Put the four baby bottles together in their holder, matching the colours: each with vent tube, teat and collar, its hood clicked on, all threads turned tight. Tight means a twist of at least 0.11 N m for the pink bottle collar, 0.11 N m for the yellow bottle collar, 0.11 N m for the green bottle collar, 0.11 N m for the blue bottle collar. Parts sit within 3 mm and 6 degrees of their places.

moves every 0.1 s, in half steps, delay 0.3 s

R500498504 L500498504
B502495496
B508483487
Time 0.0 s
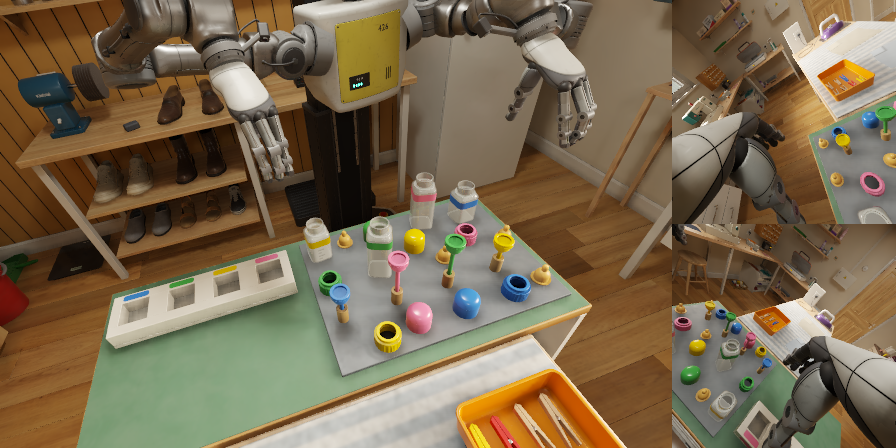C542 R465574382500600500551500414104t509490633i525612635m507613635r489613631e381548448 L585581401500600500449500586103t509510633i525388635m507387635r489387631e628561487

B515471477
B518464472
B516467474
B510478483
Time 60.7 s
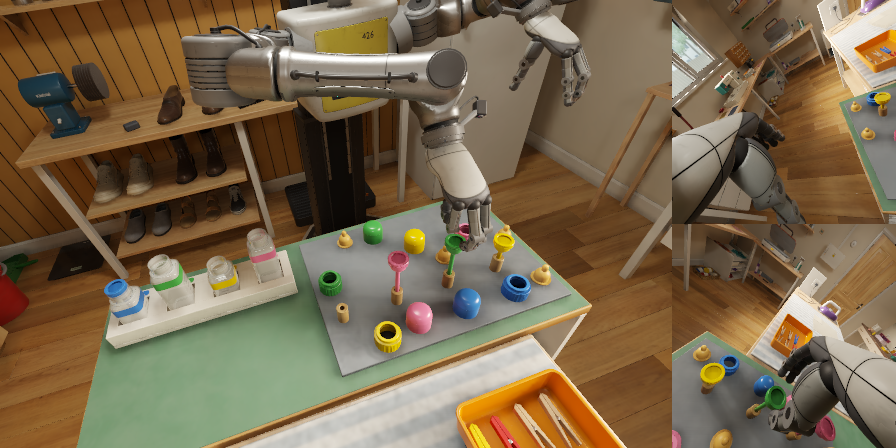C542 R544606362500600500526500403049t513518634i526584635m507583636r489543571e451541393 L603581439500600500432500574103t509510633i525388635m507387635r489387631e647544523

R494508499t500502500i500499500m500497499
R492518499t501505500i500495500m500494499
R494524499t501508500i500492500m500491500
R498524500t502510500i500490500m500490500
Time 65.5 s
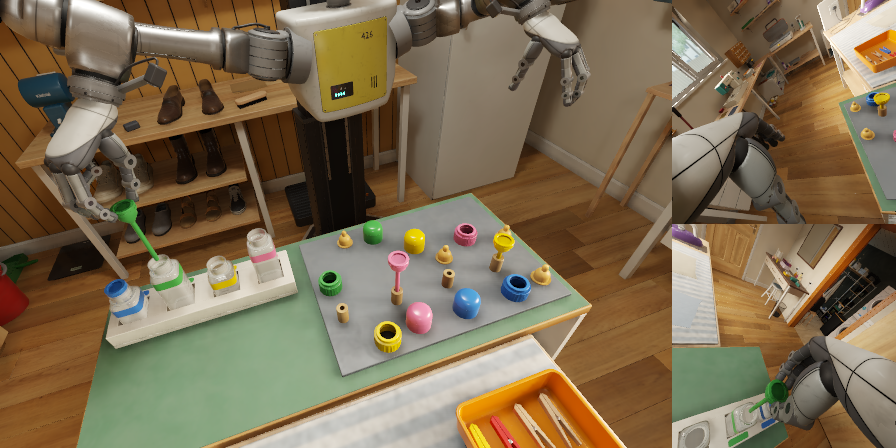C542 R410575355500600500453500412027t515529634i526573635m507570635r489547560e367532446 L603581439500600500433500574103t509510633i525388635m507387635r489387631e647544523

R505496505t498513497
Rt498513497
Rt498513496
Rt498513496
Rt498513497
Rt498512497
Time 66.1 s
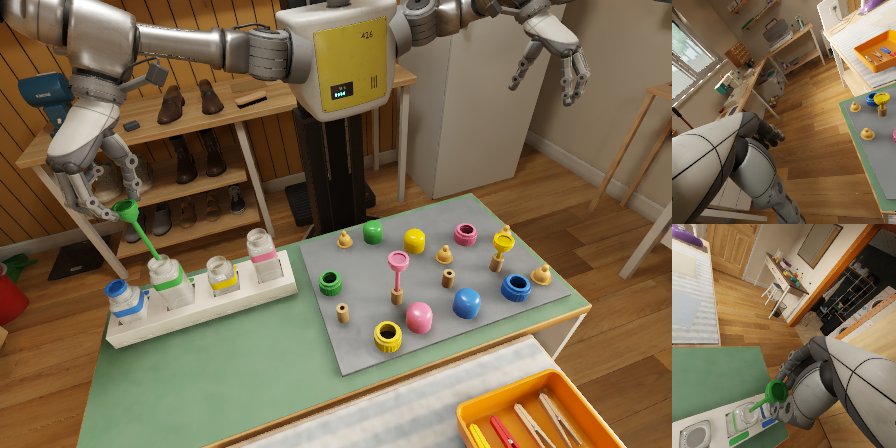C542 R411575355500600500453500412027t515529634i526573635m507570635r489547560e367532446 L603581439500600500432500574103t509510633i525388635m507387635r489387631e647544523

R497498504t498512497
R493500505t498513497
R493502507t498513497
R495508507t498513497
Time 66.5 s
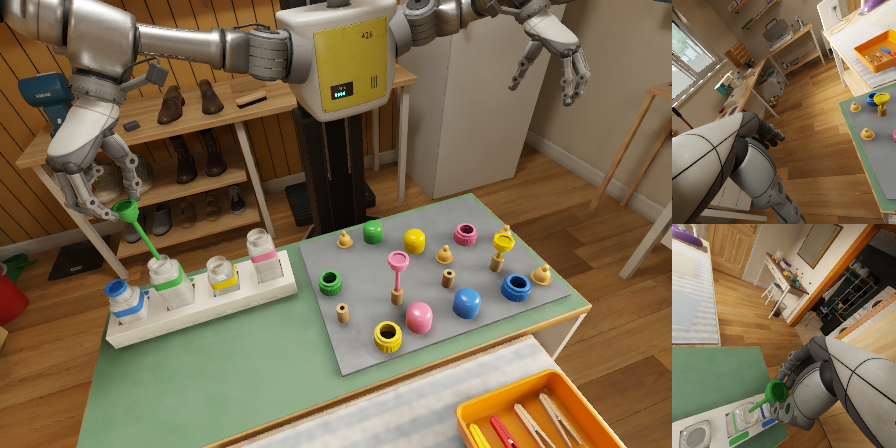C542 R411575355500600500453500412027t515529634i526573635m507570635r489547560e367532446 L603581439500600500432500574103t509510633i525388635m507387635r489387631e647544523

R497526504t498513497
R500546502t498513497
R500562502t498513497
R500568502t498513497
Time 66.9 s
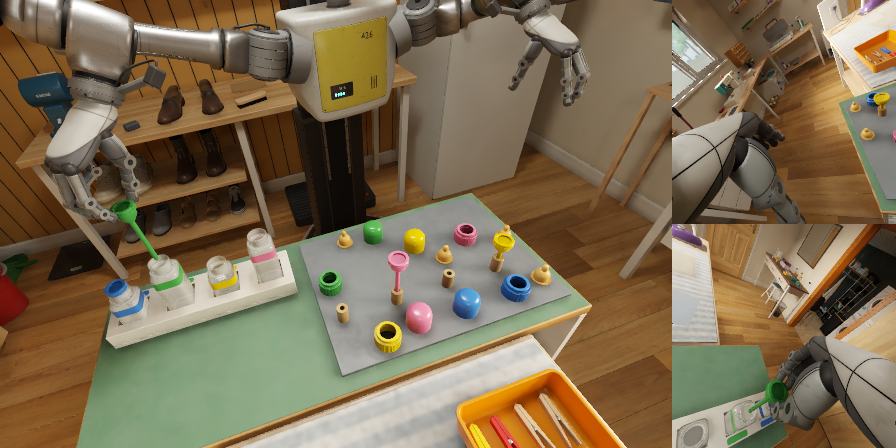C542 R409576356500600500453500412027t515529634i526573635m507570635r489547560e366532447 L603581439500600500433500574103t509510633i525388635m507387635r489387631e647544523

R501572504t498513497
R501570504t497513497
R501560504t497513497
R501548504t497513497
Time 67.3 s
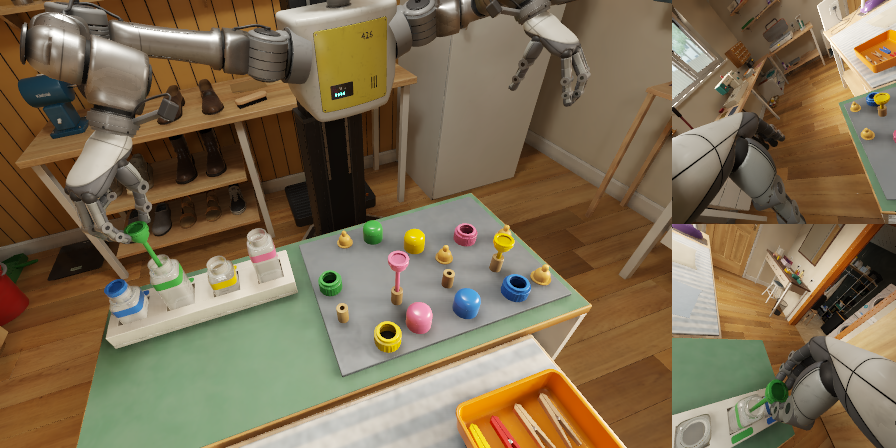C542 R409591356500600500453500412027t515529634i526573635m507570635r489547560e366533447 L603581439500600500432500574103t509510633i525388635m507387635r489387631e647544523

R503534504t497513497
R500522502t497513497
R500508502t497513496
Rt497513496
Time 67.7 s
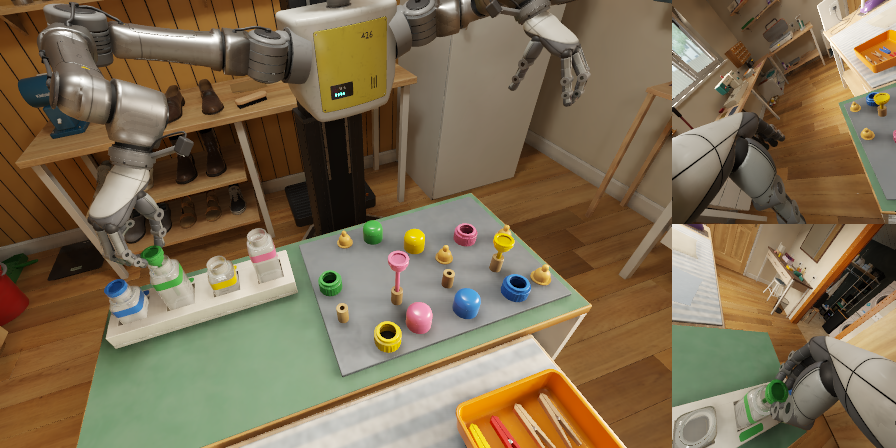C542 R409604356500600500453500412027t515529634i526573635m507570635r489547560e367534445 L603581439500600500433500574103t509510633i525388635m507387635r489387631e647544523

Rt497513496
Rt497513497
Rt498508498i499496499m500497499
R500498502t500501500i500499500m500499500
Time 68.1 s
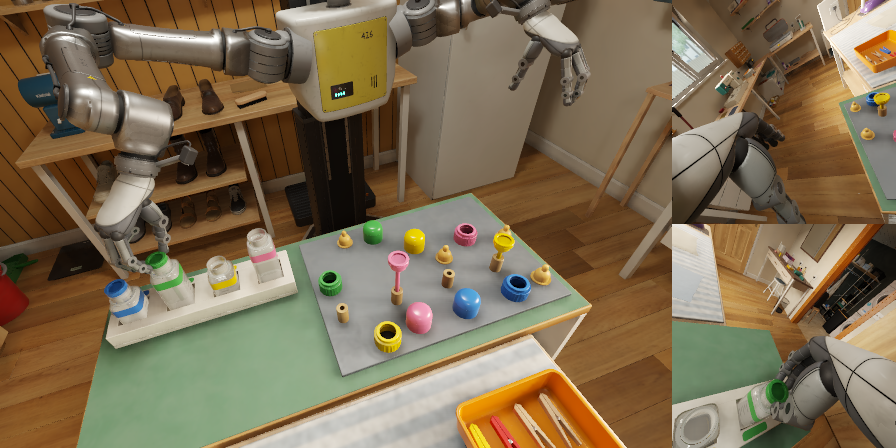C542 R409606356500600500453500412027t515528634i526573635m507570635r489547560e367534445 L603581439500600500432500574103t509510633i525388635m507387635r489387631e647544523

R500496502t500499500i500501500m500501500
hold
Ri500501500m500501500
Rt500499500i500501500m500501500
R503492504t499496500i500504500m500505500
R504480503t499492500i500508500m500511500r500498504
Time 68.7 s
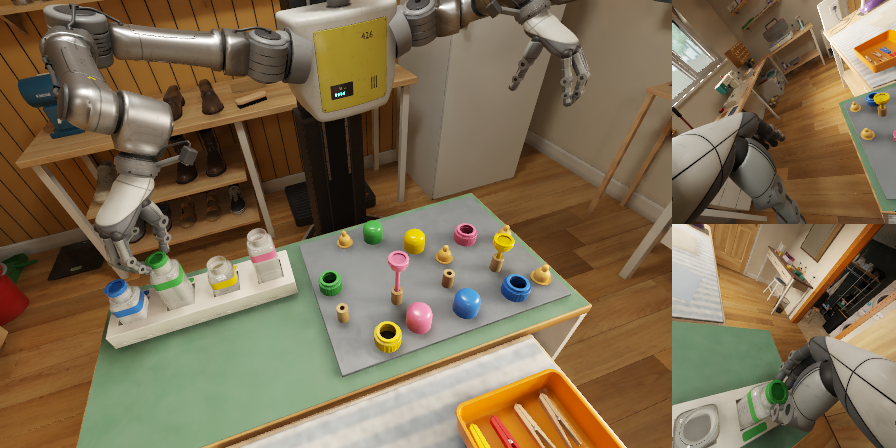C542 R409606356500600500453500412030t515526634i526574635m507571636r489547560e367534445 L603581439500600500432500574103t509510633i525388635m507387635r489387631e647544523

R519470506500498500500i500508500m500511500r500499505
R549466508500494500500i500504500r500499506
R580472510500488500500m500502500r500499506
R600484509500484500500
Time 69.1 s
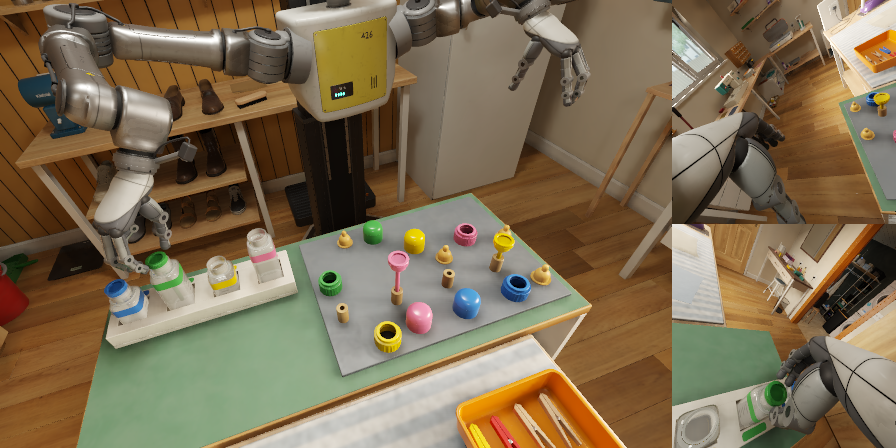C542 R410603356500600500453500411043t514521634i526581635m507579636r489546563e367534445 L603581439500600500432500574103t509510633i525388635m507387635r489387631e647544523

R608494510500484500500r500499504
R610500512500482500500r500499502
R611502514500482500500
R611502514500482500500e552502435
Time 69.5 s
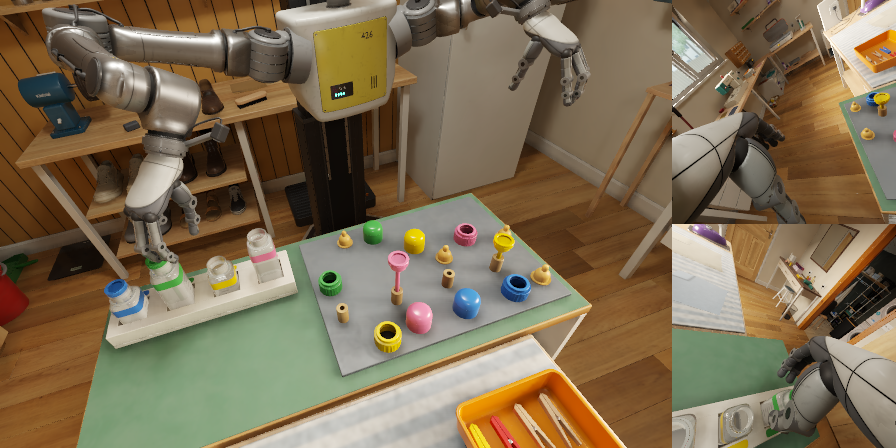C542 R427599357500600500462500408049t513518634i526583635m507584636r489544569e370534439 L603581439500600500432500574103t509510633i525388635m507387635r489387631e647544523

R610502512500482500500i499501500
R610500512500482500500
R610502512500482498500
R608502512500482498500
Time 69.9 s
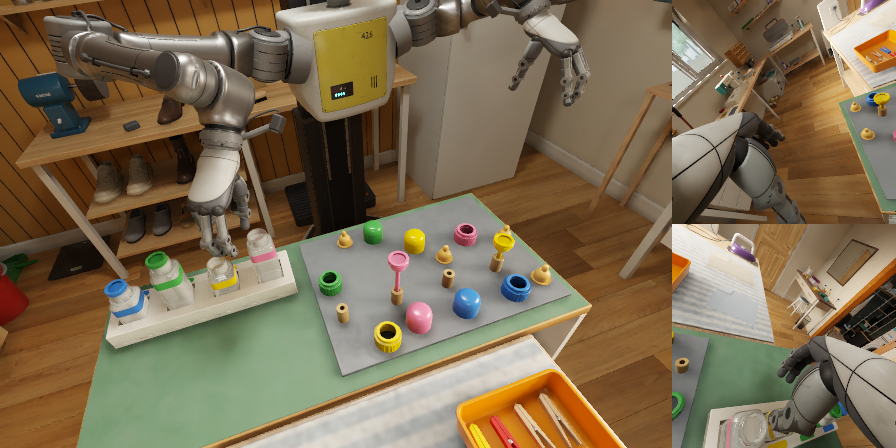C542 R454600360500600500476500403049t513518634i526583635m507583636r489544571e382535423 L603581439500600500432500574103t509510633i525388635m507387635r489387631e647544523

R608502512500482500500
R610502512500482500500
R610502512500482498500e584504451
R608502512500482498500
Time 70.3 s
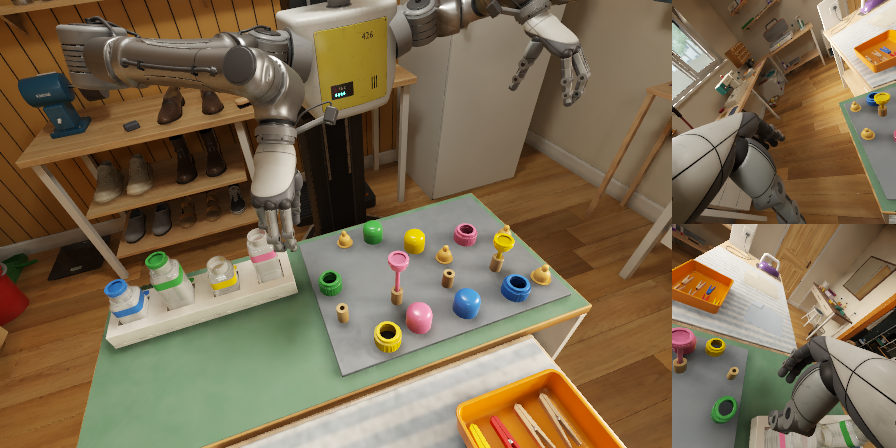C542 R475600362500600500488500401049t513518634i525584635m507583636r489544571e393537413 L603581439500600500432500574103t509510633i525388635m507387635r489387631e647544523

R609500514500482500500
R608502512500482500500
R608502512498482498500
R608502512498482498500
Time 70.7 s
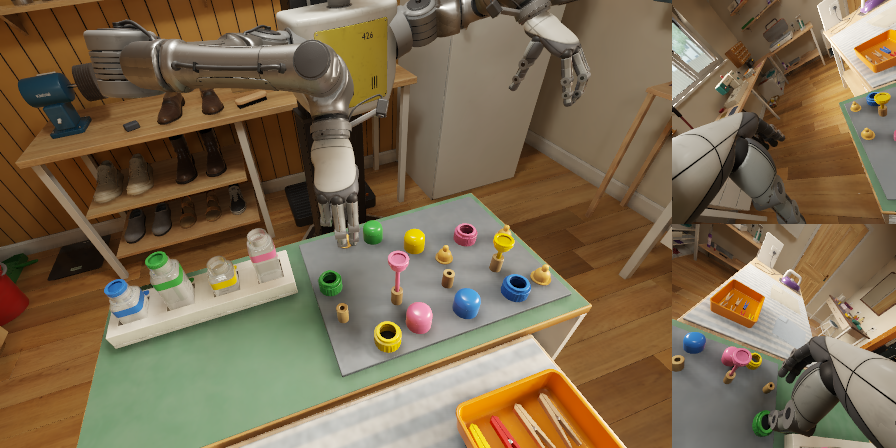C542 R502601364499600501503501400049t513518634i525584635m507583636r489544571e415538400 L603581439500600500432500574103t509510633i525388635m507387635r489387631e647544523

R608502512500482498500
R608502510500482498500
R606502510500482498500
R607504512500482498500
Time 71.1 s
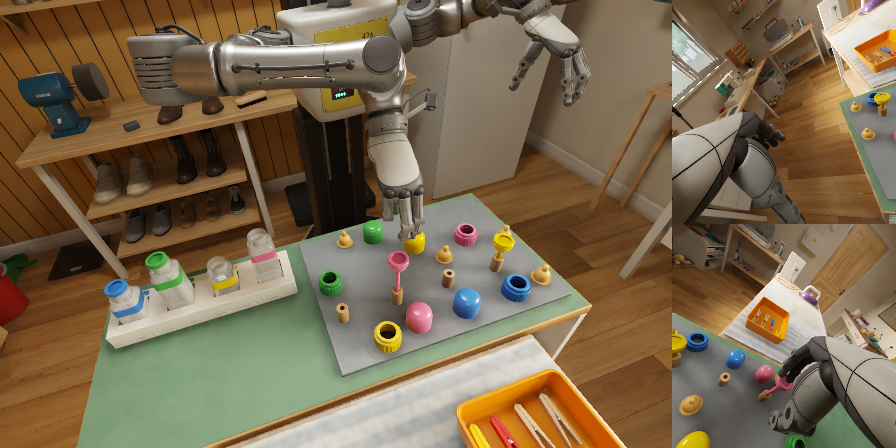C542 R526602367499600500516500401049t513518634i525584635m507583636r489544571e435540394 L603581439500600500432500574103t509510633i525388635m507387635r489387631e647544523

R607508512498482498500
R604514510498482498500
R598526509500482498500
R584542507500484498500
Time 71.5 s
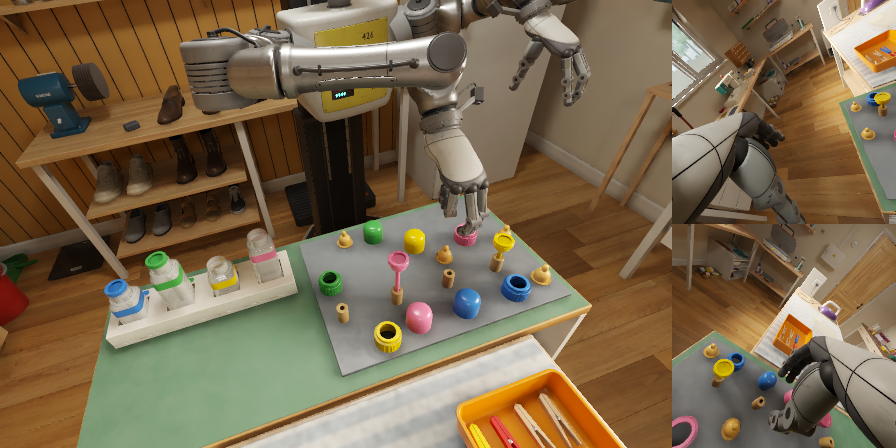C542 R547603369499600501528501404049t513518634i525584635m507583636r489544571e450542393 L603581439500600500432500574103t509510633i525388635m507387635r489387631e647544523

R559550504498488498500
R529546502
R506532501
R496514501
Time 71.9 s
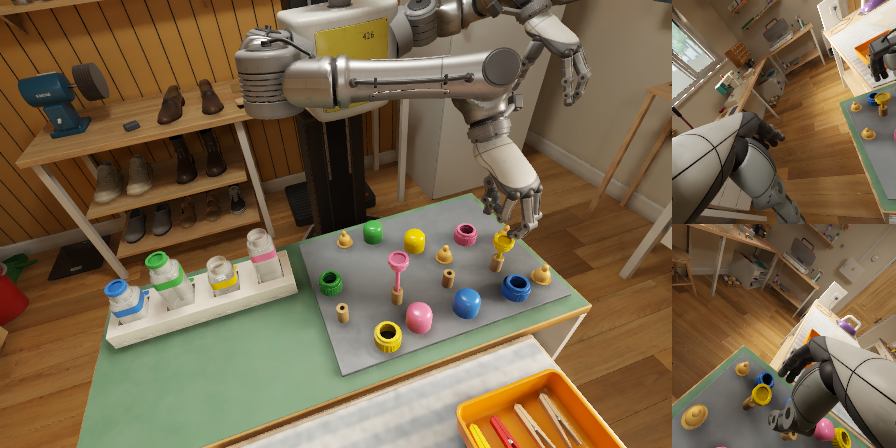C542 R568610371499600501539501408049t513518634i525584635m507583636r489544571e469547394 L603581439500600500432500574103t509510633i525388635m507387635r489387631e647544523

R494502501500500498500
hold
hold
hold
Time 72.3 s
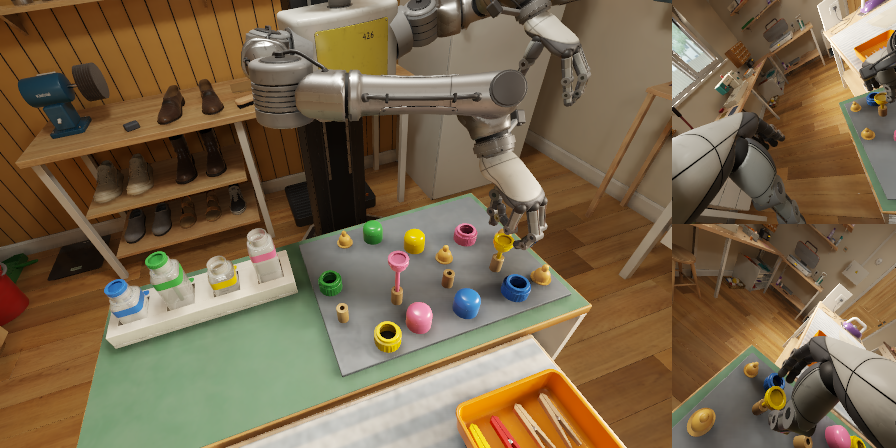C542 R570616371500600500541500409049t513518634i525584635m507583636r489544571e473552394 L603581439500600500433500574103t509510633i525388635m507387635r489387631e647544523

hold
R494498499
hold
hold
hold
